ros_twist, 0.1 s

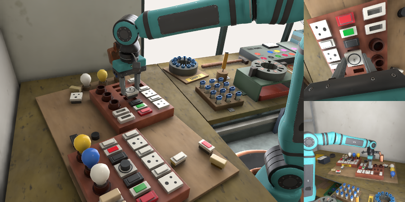R 615 -290 94, 0 0 -100, 95 32 0, 47. Base. Camera 747 477 568, -23 -80 -56, -97 26 3

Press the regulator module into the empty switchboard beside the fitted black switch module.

twist: {linear: {x: -0.001, y: -0.001, z: -0.013}, angular: {x: 0.00, y: 0.00, z: 0.00}}
gripper: {position: 0.036}
cmd_vel: {linear: {x: 0.000, y: 0.000}, angular: {z: 0.00}}
